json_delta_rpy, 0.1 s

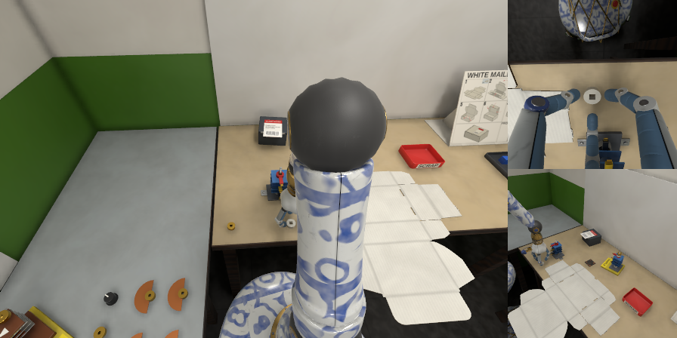R 370 -86 33, 0 0 -100, 67 74 0, 42, tips 0 -29 147, 25 15 146, -25 15 146. Base. Head -15 47. Camera 17 131 691, 66 -17 -73, -26 -97 0

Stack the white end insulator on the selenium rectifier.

{"arm": {"position": {"x": 0.1, "y": 0.0, "z": -5.0}}}
